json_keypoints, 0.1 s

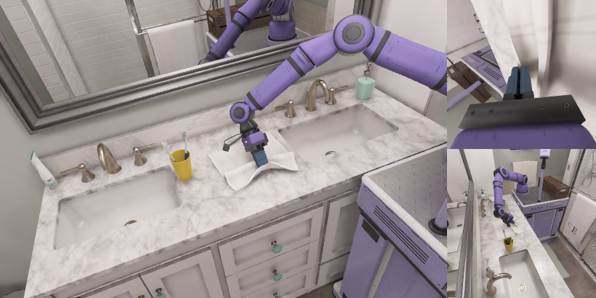R 541 543 957, -64 -6 -76, 76 7 -64, 3. Camera -181 852 1669, 76 -19 -63, -33 -94 -12
{"arm": {"points": [618.3, 550.9, 1048.9, 532.7, 542.5, 964.5, 550.0, 544.1, 949.8]}}

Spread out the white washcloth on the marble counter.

{"arm": {"points": [611.5, 550.6, 1050.8, 528.7, 542.5, 963.5, 547.4, 544.2, 948.9]}}
